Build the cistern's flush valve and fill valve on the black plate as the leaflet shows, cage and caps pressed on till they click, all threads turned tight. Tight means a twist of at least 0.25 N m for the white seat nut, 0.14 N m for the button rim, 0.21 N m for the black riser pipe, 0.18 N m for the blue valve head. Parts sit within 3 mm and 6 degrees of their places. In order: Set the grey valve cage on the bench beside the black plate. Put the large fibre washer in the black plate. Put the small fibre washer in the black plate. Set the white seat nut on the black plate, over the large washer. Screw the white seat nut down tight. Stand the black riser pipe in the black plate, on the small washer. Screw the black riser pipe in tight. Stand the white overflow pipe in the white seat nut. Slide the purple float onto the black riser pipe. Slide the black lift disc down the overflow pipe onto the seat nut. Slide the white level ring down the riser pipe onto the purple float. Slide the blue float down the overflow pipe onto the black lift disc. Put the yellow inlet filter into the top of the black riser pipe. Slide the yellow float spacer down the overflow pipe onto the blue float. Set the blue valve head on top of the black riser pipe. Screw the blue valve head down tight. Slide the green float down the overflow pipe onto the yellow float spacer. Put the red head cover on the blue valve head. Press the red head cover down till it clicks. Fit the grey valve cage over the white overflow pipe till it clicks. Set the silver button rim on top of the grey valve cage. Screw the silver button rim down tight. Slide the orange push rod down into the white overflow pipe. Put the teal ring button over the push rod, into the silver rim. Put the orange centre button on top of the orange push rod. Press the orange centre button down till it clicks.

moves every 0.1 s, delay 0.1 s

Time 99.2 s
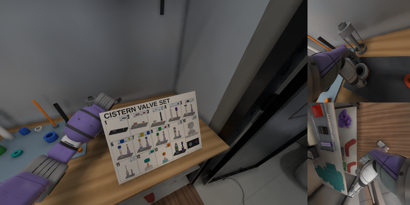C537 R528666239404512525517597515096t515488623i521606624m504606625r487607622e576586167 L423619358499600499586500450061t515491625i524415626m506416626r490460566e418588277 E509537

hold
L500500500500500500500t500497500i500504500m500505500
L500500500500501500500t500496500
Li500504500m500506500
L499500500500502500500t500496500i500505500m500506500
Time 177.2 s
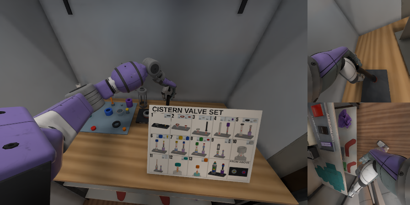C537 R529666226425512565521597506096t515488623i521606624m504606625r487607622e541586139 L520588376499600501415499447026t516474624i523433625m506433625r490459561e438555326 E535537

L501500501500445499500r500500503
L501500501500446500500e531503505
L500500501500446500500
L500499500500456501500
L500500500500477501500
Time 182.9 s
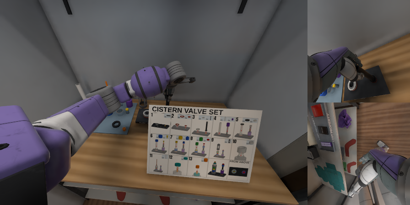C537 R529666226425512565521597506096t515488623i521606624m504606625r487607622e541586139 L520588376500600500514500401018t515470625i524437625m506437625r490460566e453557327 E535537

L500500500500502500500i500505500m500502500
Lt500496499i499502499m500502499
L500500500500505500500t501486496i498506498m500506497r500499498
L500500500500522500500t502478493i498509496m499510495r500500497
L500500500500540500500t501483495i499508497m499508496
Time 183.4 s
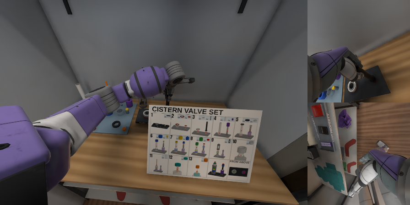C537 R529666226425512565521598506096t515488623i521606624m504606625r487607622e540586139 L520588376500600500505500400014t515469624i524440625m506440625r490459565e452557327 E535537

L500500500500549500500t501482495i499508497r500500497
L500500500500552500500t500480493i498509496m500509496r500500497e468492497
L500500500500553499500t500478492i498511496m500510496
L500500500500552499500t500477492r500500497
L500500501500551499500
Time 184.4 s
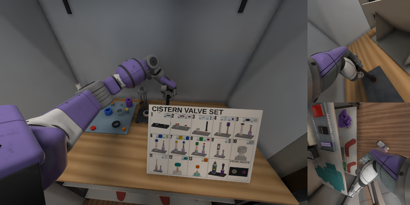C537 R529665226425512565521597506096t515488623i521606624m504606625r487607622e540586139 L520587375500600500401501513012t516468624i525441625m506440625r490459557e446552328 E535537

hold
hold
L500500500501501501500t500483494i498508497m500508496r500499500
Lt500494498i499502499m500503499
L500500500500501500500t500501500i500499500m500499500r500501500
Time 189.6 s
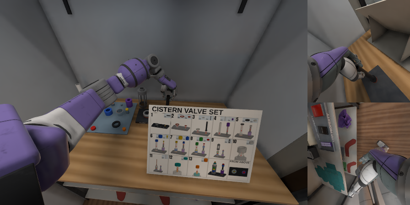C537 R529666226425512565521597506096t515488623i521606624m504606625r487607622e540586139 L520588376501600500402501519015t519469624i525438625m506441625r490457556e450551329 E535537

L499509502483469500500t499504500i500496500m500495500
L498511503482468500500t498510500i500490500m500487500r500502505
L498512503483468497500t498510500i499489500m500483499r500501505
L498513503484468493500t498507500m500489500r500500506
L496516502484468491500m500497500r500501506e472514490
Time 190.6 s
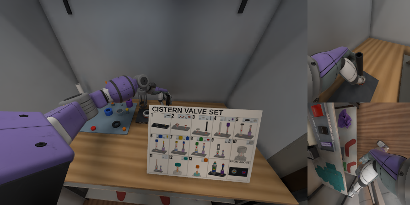C537 R529666226425512565521597506096t515488623i521606624m504606625r487607622e541586139 L519602376539587470438500421041t516481624i524426625m506425625r490460565e431561321 E535537

L499530496499464497500
L500532497499465498500
L500529498500470499500
L499522500501477500500
L500513500501486500500
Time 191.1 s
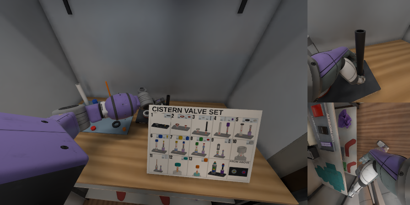C537 R529666226425512565521597506096t515488623i521606624m504606625r487607622e540586139 L519617375553585496493500400041t516481624i524426625m506425625r490460566e426570315 E535537

hold
hold
hold
L500500501500501500500t499495500i500505500m500505500
hold
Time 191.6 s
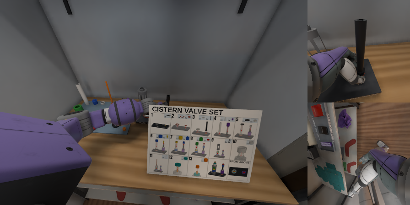C537 R529666226425512565521597506096t515488623i521606624m504606625r487607622e541586139 L519620376553585503505501400040t516481624i524426625m506425625r490460566e428574314 E535537

L500500501500501500500t500495500i500505500
L500500501500502500500t500496500i500505500m500505500
Lt500496500i500505500m500505500
L500500501500501500500t500501500i500505500
L500500500500501500500i500501500m500505500
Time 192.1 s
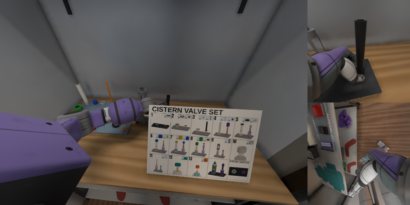C537 R529666226425512565521597506096t515488623i521606624m504606625r487607622e541586139 L519620376553585502502501400028t515476625i524434626m506434625r490460566e428574314 E535537

L500500500500502500500t501492498i499504499m500502499
Lt502477494i499509497m500507497r500500498
L500501500499503500500t503467488i498516494m500514493r500500497
L500500501499509500500t503465487i498518494m500516493
L500500502500515500500i497518494r500500497
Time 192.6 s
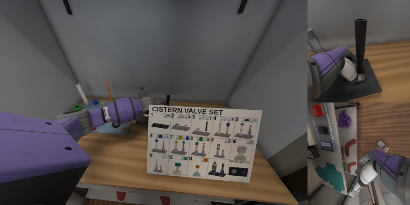C537 R529666226425512565521597506096t515488623i521606624m504606625r487607622e541586139 L519620376553585499498500400024t515474624i524435625m506435624r490460564e428573314 E535537

L501500502500519500500r500500497
L501500501500519500500t501465486
L501500501500519500500m499514494r500500497
L501500501500519500500
L501499500500515500500
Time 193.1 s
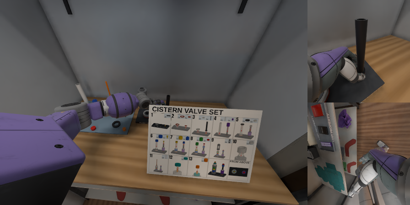C537 R529666226425512565521597506096t515488623i521606624m504606625r487607622e541586139 L519620376550585483467500406024t519474625i523435625m506436624r490460560e427567317 E535537

L501500500500510500500t498465485m500513495r500499498
L501499499500508500500e504496504
L501499499500507500500
L501499500499507500500t496465485r500499498
L500500499500498500500
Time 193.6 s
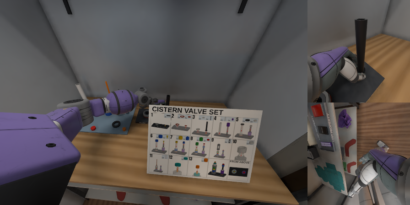C537 R529666226425512565521597506096t515488623i521606624m504606625r487607622e541586139 L519620376547585476453501412023t520474625i523435625m506437624r490459557e429565319 E535537

L500500499t494465485r500499499
hold
hold
hold
L500500501499509500500
L501500502499517501500t494465485i498516494m500512495r500499500
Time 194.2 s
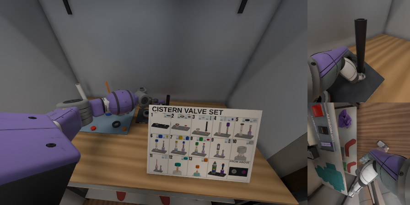C537 R529666226425512565521597506096t515488623i521606624m504606625r487607622e541586139 L519620377547585478456501410023t519475625i523436625m506437624r490457556e429565319 E535537

L501500502500521500500
L500500500500500500500
Lt491464485i499515495m500511496
hold
hold
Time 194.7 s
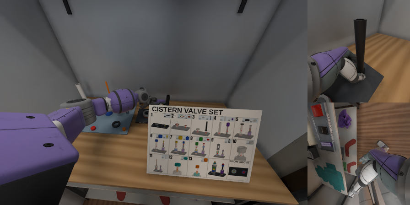C537 R529666226425512565521597506096t515488623i521606624m504606625r487607622e540586139 L519620377545585473447501415024t518475625i523436625m506436624r490457556e431565320 E535537

hold
L499500501500502500500
L499501502500508500500
L500501503500515501500
L500501503500520501500t492464485i498514496
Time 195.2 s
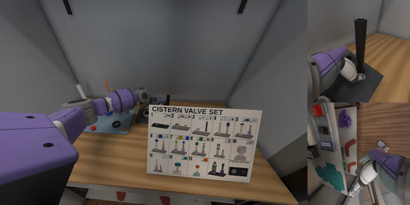C537 R529666226425512565521597506096t515488623i521606624m504606625r487607622e541586139 L520620377543585470442500419024t518475625i524436625m506436624r490457556e432565320 E535537

L500500500500496500500
L499500499500488499500t489463484
hold
L499501502
hold
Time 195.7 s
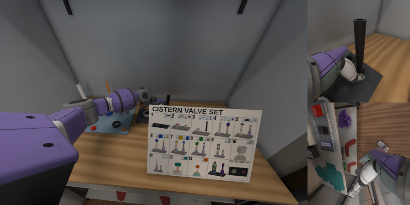C537 R529666226425512565521597506096t515488623i521606624m504606625r487607622e541586139 L520620376543585470443500418024t516475624i524437625m506436624r490457556e433566320 E535537

L500500501500500500500
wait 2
L500501501
Lt496471490i498511497m500510497
L499501501501502500500t497488497i499504499m500504499
L499501502501503500500t500501500i500499500m500499500
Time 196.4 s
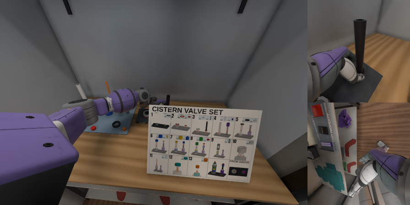C537 R529666226425512565521597506096t515488623i521606624m504606625r487607622e541586139 L520620376544585470443500418024t515475624i524437625m506436624r490457556e433566320 E535537

L499501502t499501500i500499500
Lt498501500i500498500m500498500
Lt498501499i500498500m500497500
Lt498503499i500494500m500495500r500501501
Lt498507499i500491500m500491501r500502505
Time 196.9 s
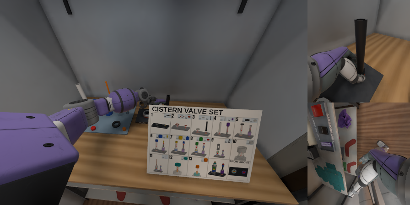C537 R529666226425512565521597506096t515488623i521606624m504606625r487607622e541586139 L520620377543585469441500419030t516478625i524434625m506434624r490457556e433566320 E535537

Lt499505500i500492500r500503507
Lt500502500r500502507
L499495500r500501505
L497484501t500498500m500499500r500500503
L491472503501497501500r500500502
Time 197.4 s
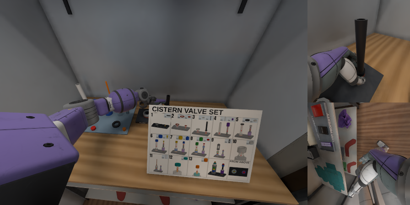C537 R529666226425512565521597506096t515488623i521606624m504606625r487607622e541586139 L520620377543585469441500419043t515483624i524425625m506425625r490460564e433566320 E535537

L482464505501493503500
L473462507502490504500
L468460509503488505500
L466461510503487506500
L466460510502487506500
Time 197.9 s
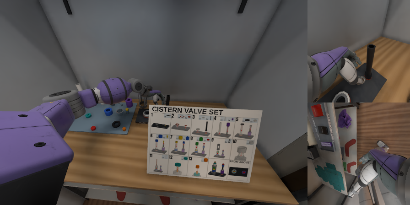C537 R529666226425512565521597506096t515488623i521606624m504606625r487607622e541586139 L508600381541589479454500411042t515482624i524425625m506424625r490460566e419553319 E535537

L469464509502489504500
L475471507501493503500
L481479506500496502500
L491490503
hold
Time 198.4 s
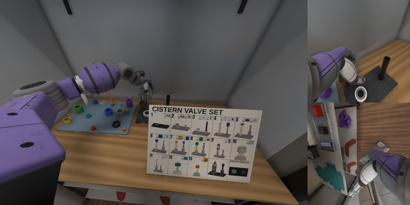C537 R529666226425512565521597506096t515488623i521606624m504606625r487607622e541586139 L495586384538591487467500405042t515482624i524425625m506424625r490460566e413546317 E535537

hold
hold
L500500500 B498503500
B495508500
B492514501
B489520501
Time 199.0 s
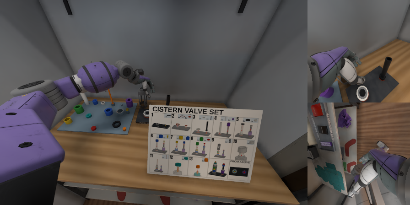C537 R529666226425512565521598506096t515488623i521606624m504606625r487607622e540586139 L494585385538592487468500405042t515482624i524425625m506424625r490460566e412546316 E535537

B486526501
B483531501
B481534501
B479536501
B478537501
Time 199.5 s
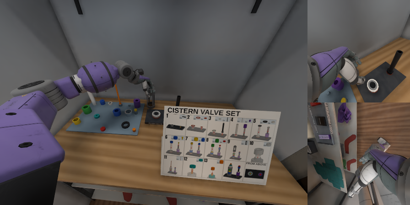C537 R529666226425512565521598506096t515488623i521606624m504606625r487607622e541586139 L494585385538591487468500405042t515482624i524425625m506424625r490460566e413546316 E535537

B479537502
B480536502
B481534501
B483530501
B485526501
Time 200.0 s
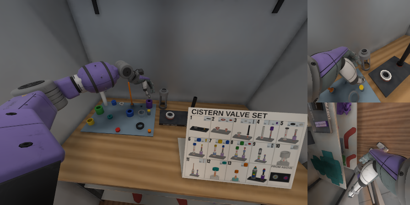C537 R529666226425512565521597506096t515488623i521606624m504606625r487607622e541586139 L494585385538591487468500405042t515482624i524425625m506424625r490460566e413546316 E535537

B488521501
B491516500
B495509500
hold
hold
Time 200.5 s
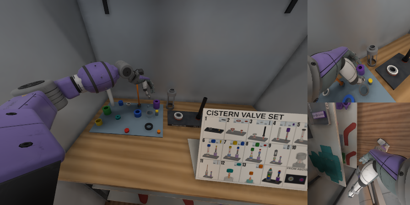C537 R529666226425513565522597506096t515488623i521606624m504606625r487607622e541586139 L494585385538591487468500405042t515482624i524425625m506424625r490460566e413546316 E535537

hold
hold
hold
L500487500t500497500i500503500m500503500
L499473500t501492499i499505499m500504499r500500499
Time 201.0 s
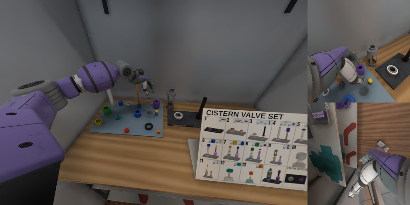C537 R529666226425512565521597506096t515488623i521606624m504606625r487607622e541586139 L494585385538591487468500405042t515482624i524425625m506424625r490460566e413546316 E535537

L495460501501497501500t500498500i500502500m500502500r500500501
L489456503501494503500t500493499i499504499m500504499r500500499
L477457507501490505500t499502501i500499501m500500501r500500501
L465465511501487506500i500499500
L455480514501484507500
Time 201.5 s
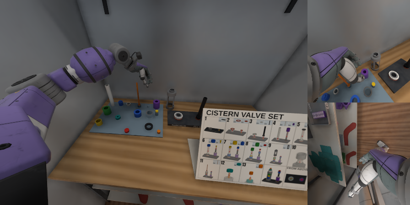C537 R529666226425512565521598506096t515488623i521606624m504606625r487607622e540586139 L487565387535593492478500402033t515476624i523429625m506429625r490460566e411540316 E535537

L452495515501483508500m500499500
L451506515501482509500
L453511515500482508500
L453514515499482508500
L452515515499482509500
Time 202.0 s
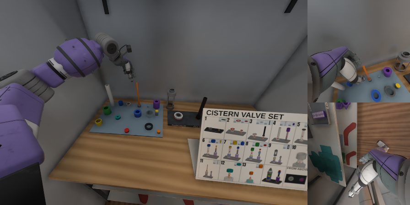C537 R529666226425512565521597506096t515488623i521606624m504606625r487607622e541586139 L465564394524597501506500400036t515479625i524428625m506427625r490460566e407538313 E535537

L453514515499483509500
L452515516498482509500
L451515517497482508500e504500503
L451516517497483508500
L454513515498486507500
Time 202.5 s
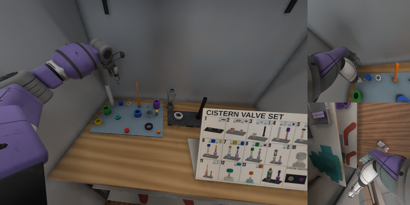C537 R529666226425512565521597506096t515488623i521606624m504606625r487607622e540586139 L439572402509600503537499407036t515479625i524428625m506427625r490460566e407538313 E535537

L458513513498488506500
L467510511498492504500
L476508508499495502500
L487504505
L495501502
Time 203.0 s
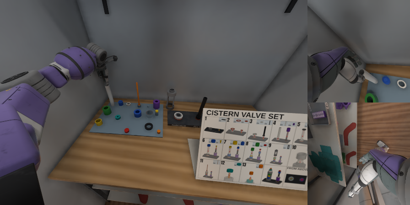C537 R529666226425512565521597506096t515488623i521606624m504606625r487607622e541586139 L419577408500600500554500416036t515479625i524428625m506427625r490460566e410539316 E535537

hold
L500500500
hold
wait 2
L501507500
L502515499
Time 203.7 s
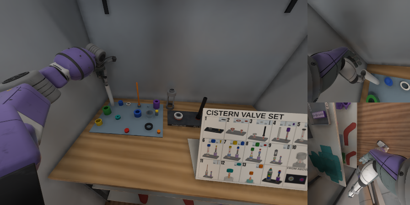C537 R529666226425512565521597506096t515488623i521606624m504606625r487607622e541586139 L418578409500600500554500416036t515479625i524428625m506427625r490460566e410539316 E535537

L502521499
L501522499
L500519500
L500514500
L500508500
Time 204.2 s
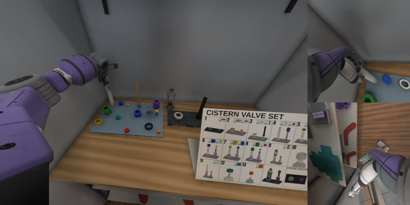C537 R529666226425512565521597506096t515488623i521606624m504606625r487607622e541586139 L418587409500600500554500416036t515479625i524428625m506427625r490460566e410542315 E535537

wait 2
Lt500496500i500502500m500503500
Lt500494500i500504500m500505500
Lt500494500i500504500m500505500
Lt500494500i500504500m500505500
Lt500495500i500504500m500505500
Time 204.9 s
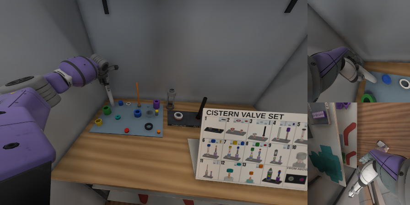C537 R529666226425512565521597506096t515488623i521606624m504606625r487607622e541586139 L418589409500600500554500416028t515474625i524431625m506431625r490460566e410542315 E535537

Lt500495500i500504500m500505500
Lt500500499i500504500m500500499
Lt500496499i500499500m500502499
Lt501488497i500503499m500505498r500500498
Lt502481495i499506498m500509497r500500497
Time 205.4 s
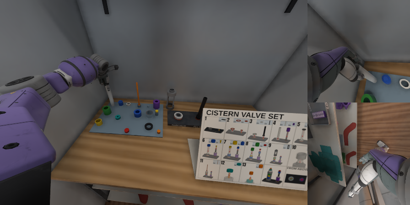C537 R529666226425512565521597506096t515488623i521606624m504606625r487607622e541586139 L418589409500600500554500416023t515472625i524435625m506434625r490460566e410542315 E535537

Lt502484495
Li499507498r500500497
Lm499509497r500500497
Lt501485496i499508498
Lr500500497
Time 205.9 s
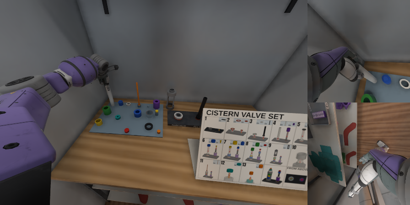C537 R529666226425512565521597506096t515488623i521606624m504606625r487607622e541586139 L418589409500600500554500416020t515469624i524434625m507434625r490460562e410542315 E535537

L500498500
L500488500t501484495r500499497
L501475500
L505465498
L513463496500501500500r500499498
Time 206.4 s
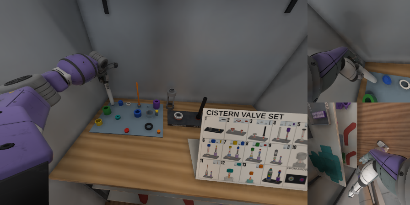C537 R529666226425512565521597506096t515488623i521606624m504606625r487607622e541586139 L418584409500600500554500416020t515470624i524435625m506435625r490459558e410541315 E535537

L529474492500502500500
L544489487500503500500e504496504
L552497485500504500500t502482495i498508498m500509497r500499499
L553498485500504500500t502480493i498509497m500510496
L554499484499504500500m500511496
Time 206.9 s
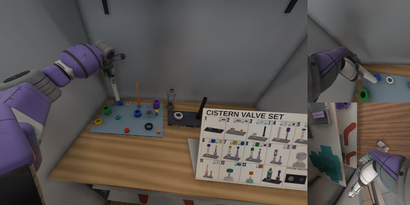C537 R529666226425512565521597506096t515488623i521606624m504606625r487607622e541586139 L435573404500600501551501414020t515470624i524435625m506435625r490458556e411539317 E535537

L553499485499504500500
L553498485499505500500
L554498484500505500500
L553498484500505500500
L554499484500505500500e526502512
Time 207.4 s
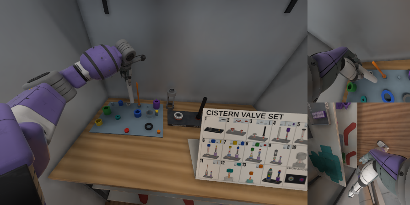C537 R529666226425512565521597506096t515488623i521606624m504606625r487607622e541586139 L462572396500600500544501410020t515469624i524435625m506435626r490457556e420542322 E535537

L554498485499505500500
L554498484499505499500
L553498484500505499500
L553499484500505500500
L553498485500505500500
